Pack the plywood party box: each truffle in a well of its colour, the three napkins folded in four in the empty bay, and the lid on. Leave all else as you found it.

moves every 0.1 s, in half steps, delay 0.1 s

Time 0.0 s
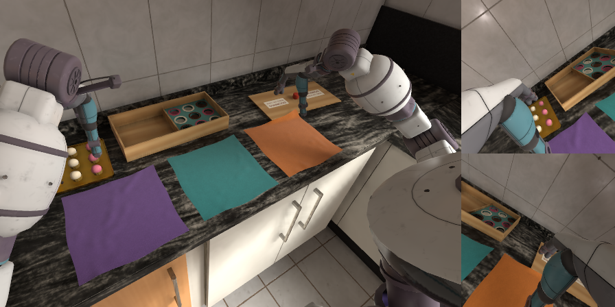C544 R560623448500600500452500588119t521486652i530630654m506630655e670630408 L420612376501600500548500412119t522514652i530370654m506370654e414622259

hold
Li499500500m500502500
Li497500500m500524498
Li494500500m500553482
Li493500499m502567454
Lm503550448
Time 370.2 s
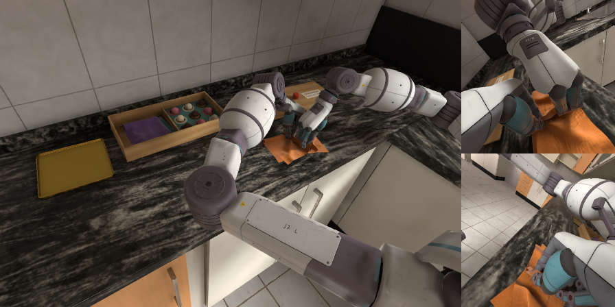C544 R580658432500600500418500443000t522549651i525569653m509555579e709624446 L569661447508599489418501443000t521450654i524430655m509444578e497624339

R500472500 L500468500e501480504
R500472500 L500468500e501480504
R500474500 L500468500e501482504
R500476500 L500472500e500484502
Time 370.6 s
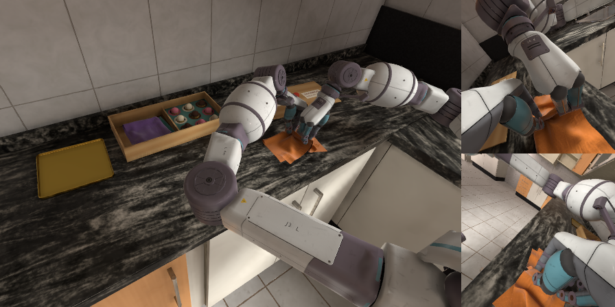C544 R580653431500600500418500443000t522549651i525569653m509555579e709621446 L569655447508599489418501443000t521450654i524430655m509444578e497621339

R500478500 L500474500
R500482500 L500478500
R500486500 L500484500
R500490500 L500488500
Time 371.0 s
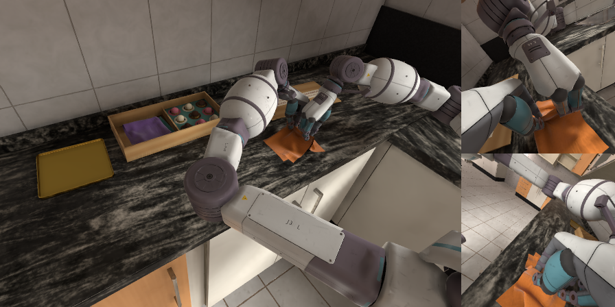C544 R580648431500600500418500443000t522549651i525569653m509555579e708619446 L569650447508599489418501443000t521450654i524430655m509444578e498618340

R500496500 L500494500
hold
hold
R500488500 L500488500
R500476500 L500476500
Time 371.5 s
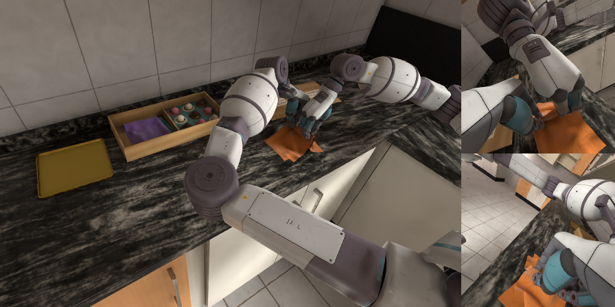C544 R580647431500600500418500443000t522549651i525569653m509555579e708618446 L569648447508599489418501443000t521450654i524430655m509444578e498617340

R500460500 L500460498
R500452500 L500450498e500472502
R500444500e494468501 L500444500
R500446500 L500446500
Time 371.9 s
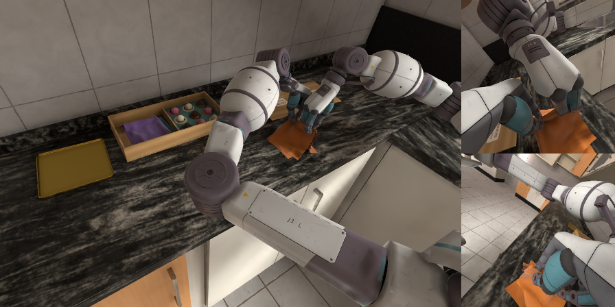C544 R580640431500600500418500443000t522549651i525569653m509555579e707615447 L569641447508599489418501443000t521450654i524430655m509444578e498614340

R498446498 L500446498
R497448496500502500500 L499448496
R495446495 L497448495500502500500
R495446493 L495446493e502472500
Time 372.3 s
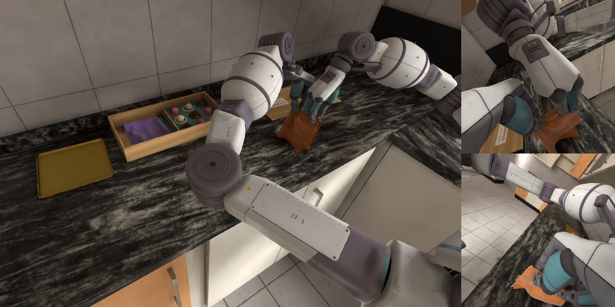C544 R580628431500600500417500444000t522549651i525569653m509555579e705608447 L569629446508599489418500443000t521450654i524430655m509444578e499608342

R494448491 L494448491e502470500
R492448491500502500500 L494448491500502500500e502472498
R492456491 L494454491
R495462493 L495462493
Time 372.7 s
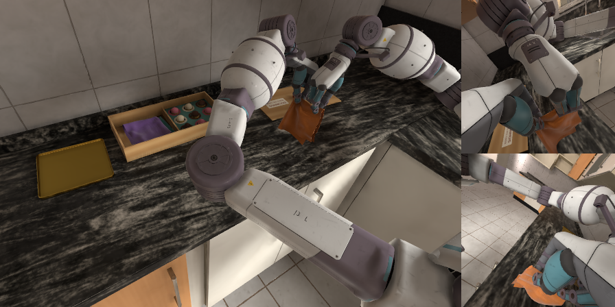C544 R578617429500600500417500444000t522549651i525569653m509555579e702602447 L568618445508599489417501444000t521450654i524430655m509444578e499602342

R497472495 L497472495
R497478496 L497480496
L498488498
hold
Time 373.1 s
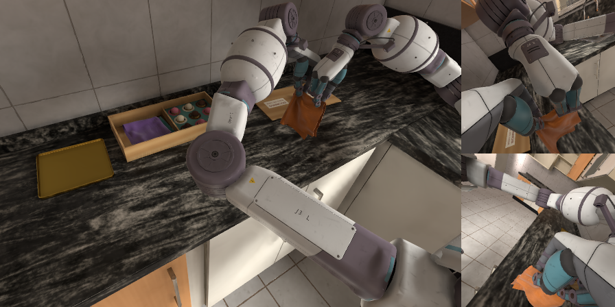C544 R577610428500600500417500445000t522549651i525569653m509555579e700599446 L567611443508599489417501445000t521450654i524430655m509444578e500600342

hold
R500500500
hold
hold
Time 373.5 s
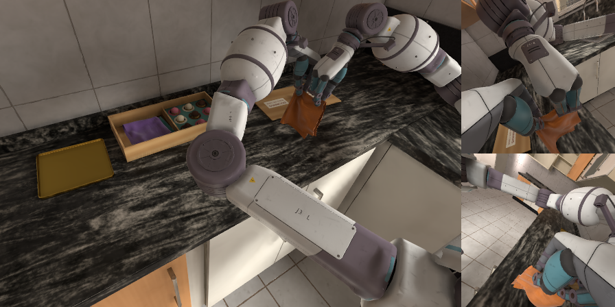C544 R577610428500600500417500445000t522549651i525569653m509555579e700599446 L567611443508599489417501445000t521450654i524430655m509444578e500599342

hold
R500498498
hold
R500500500
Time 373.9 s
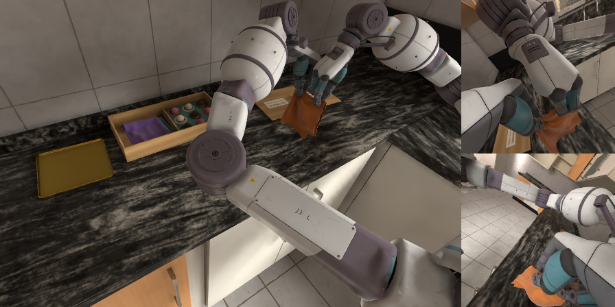C544 R577609428500600500417500445000t522549651i525569653m509555579e700599446 L567611443508599489417501445000t521450654i524430655m509444578e500599342

hold
hold
hold
hold
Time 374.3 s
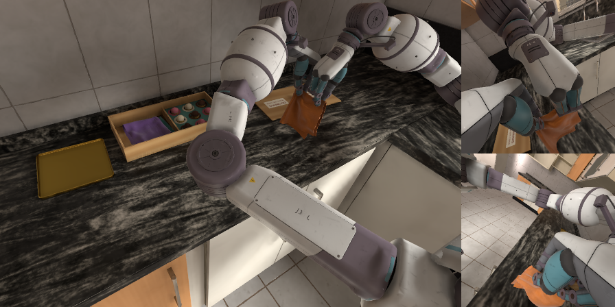C544 R577609428500600500417500445000t522549651i525569653m509555579e700599446 L567611443508599489417501445000t521450654i524430655m509444578e500599342

hold
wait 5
B500501500
B501504500
B501507500
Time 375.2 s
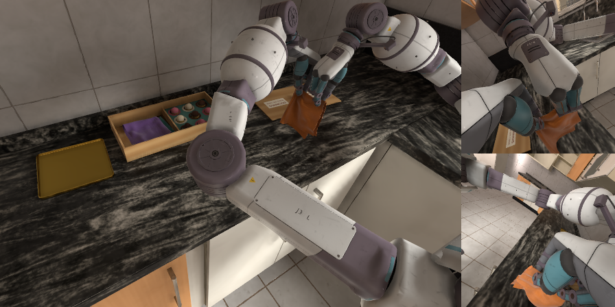C544 R577609428500600500417500445000t522549651i525569653m509555579e700599446 L567611443508599489417501445000t521450654i524430655m509444578e499599342

R498500498 B501510500
B502512500
B503514500
B503517500
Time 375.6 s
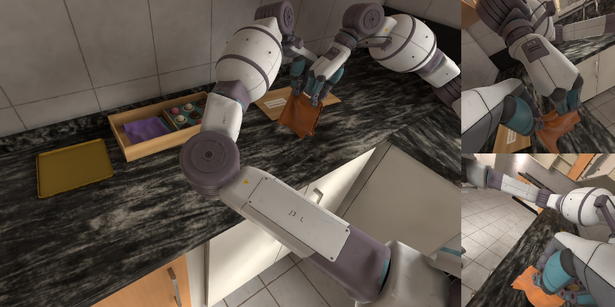C544 R574609426500600500417500445000t522549651i525569653m509555579e696599445 L563611442508599489417501445000t521450654i524430655m509444578e496599340

B503519500
B503521500
B503524501
B504526501
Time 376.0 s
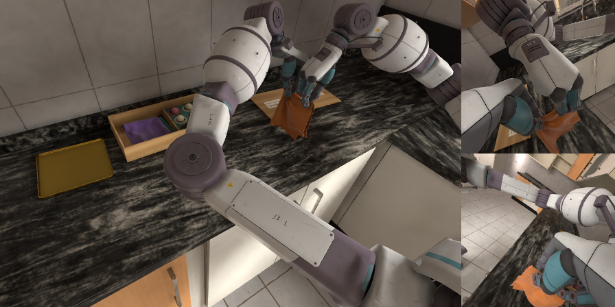C544 R566609424500600500417500445000t522549651i525569653m509555579e689599442 L555611439508599489417501445000t521450654i524430655m509444578e488599338

B505528500
B505529500
B505531500
B505533500
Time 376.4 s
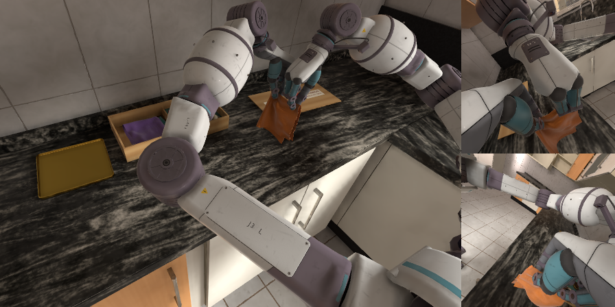C544 R554609420500600500417500444000t522549651i525569653m509555579e677599439 L544611435508599489417501445000t521450654i524430655m509444578e477599334

B505535500
B506536500
B506537501
B506538501
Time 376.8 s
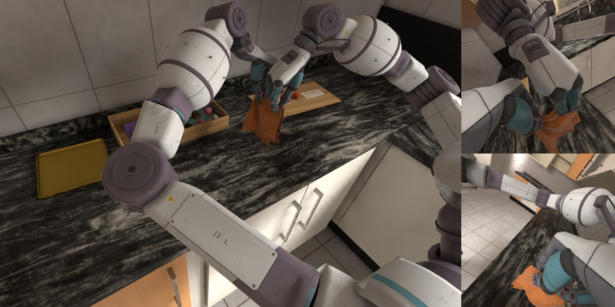C544 R540609415500600500417500444000t522549651i525569653m509555579e663599434 L530611430508599489417501445000t521450654i524430655m509444578e463599329

B506538500
B506539500
B506540500
B507541500
